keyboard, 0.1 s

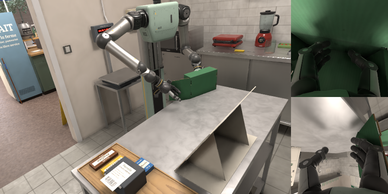R 150 589 1159, 72 70 2, -4 1 100, 60, tips 0 -40 145, 23 38 146, 0 38 146, -23 37 147. L 361 629 1352, 7 77 -64, 92 20 34, 45, tips 0 32 145, 23 -31 146, 0 -31 147, -23 -32 146. Base. Camera 1516, -5 44 90, 99 11 0

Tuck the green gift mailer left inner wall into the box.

R> a6 w8 e4 L> z2
